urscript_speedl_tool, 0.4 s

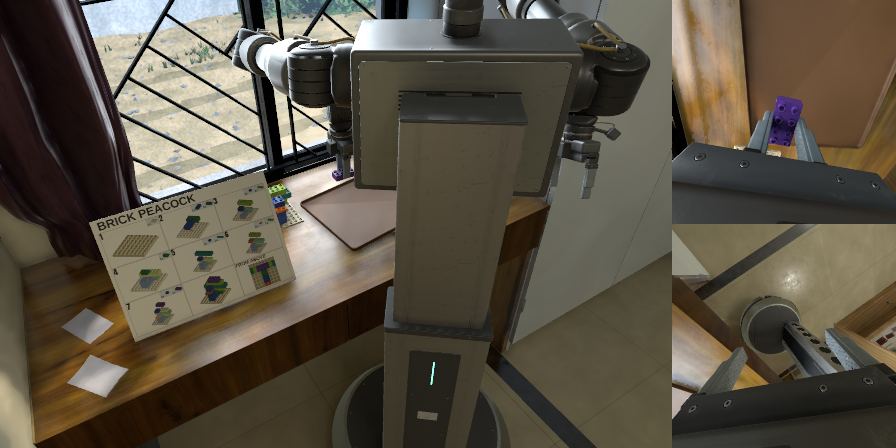R 538 708 990, -6 94 -35, 23 -33 -92, 110. L -17 806 1262, 0 100 0, 43 0 -90, 30. Base. Camera 924, -3 63 78, 100 5 0

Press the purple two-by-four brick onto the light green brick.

speedl(in_tool([0.000, 0.000, 0.000, 0.00, 0.00, 0.00]), a=5) # right
rq_move(0) # right
speedl(in_tool([-0.224, -0.067, -0.047, 0.00, 0.01, -0.05]), a=5) # left
rq_move(253) # left
set_base([0.000, 0.000, 0.000])
